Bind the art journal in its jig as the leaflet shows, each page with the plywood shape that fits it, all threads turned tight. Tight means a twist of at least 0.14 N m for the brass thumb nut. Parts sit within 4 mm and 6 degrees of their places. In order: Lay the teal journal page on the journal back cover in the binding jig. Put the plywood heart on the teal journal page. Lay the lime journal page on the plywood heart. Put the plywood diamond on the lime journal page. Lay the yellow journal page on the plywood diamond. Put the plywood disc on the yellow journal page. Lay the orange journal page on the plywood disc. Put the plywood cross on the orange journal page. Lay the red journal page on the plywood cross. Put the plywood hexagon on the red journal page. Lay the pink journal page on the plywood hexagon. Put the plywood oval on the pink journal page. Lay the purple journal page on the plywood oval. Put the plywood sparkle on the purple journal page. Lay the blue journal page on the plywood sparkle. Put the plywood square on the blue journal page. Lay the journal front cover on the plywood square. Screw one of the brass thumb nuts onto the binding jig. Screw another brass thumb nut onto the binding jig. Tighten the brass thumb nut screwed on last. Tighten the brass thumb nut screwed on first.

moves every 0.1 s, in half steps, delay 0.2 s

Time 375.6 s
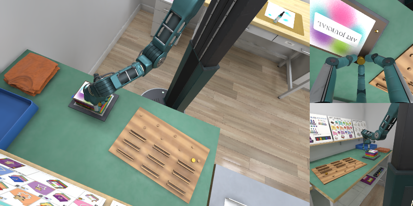C563 R455695338501600501597500477024t500479652i517510651m483510651e520642380

R499500502499442502500t500502499i498499499m502499499
R500500500500498500500t500506497i492496496m507496496
R500502500498560499500t500511494i487492492m513492492
R501500498498602499500t500512494i486492492m515491491
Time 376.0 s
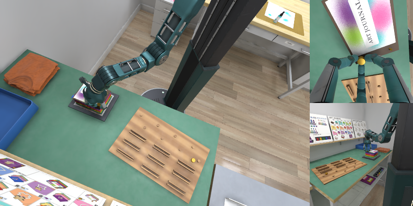C563 R455695338499600501595500532019t500482653i516509652m485509652e522644385

R501500498500616500500m514492492
R500498500502618501500
R500498500502618501500
R500498500502618501500
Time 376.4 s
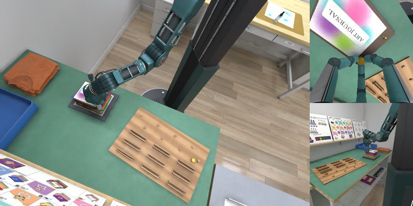C563 R455695338500600500593500464016t500483652i514508651m486508651e517639376

R501498498500618500500
R500498500500598500500t500506498i493496497m507496497
R500498500500560500500t500501500i500500501m500500501
R500498500500502500500t500499500i501500500m499500500
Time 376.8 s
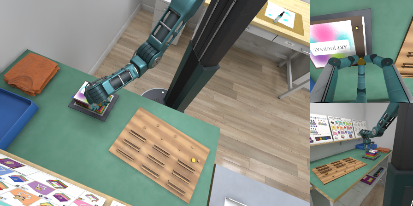C563 R455695338499600500536500407016t500483652i514508651m486508651e507627366

R500500500501440498500t500499499i501501499m499501499
R502500501501398498500t500498499i501501499m498501499
R502500501502384501500
R502500501499382502500t500499500i501501500
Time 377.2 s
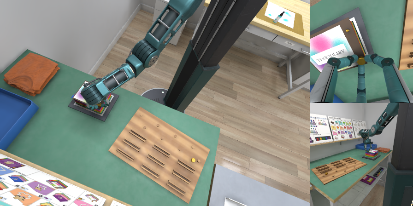C563 R455695338500600500547500412021t500481652i516509651m484509651e511632369

R499500502500382500500m499501500
R499500502500382500500t500503501i498499501m502499501
R499500502500382500500i498499501
R499500502499404502500t500504500i498499501
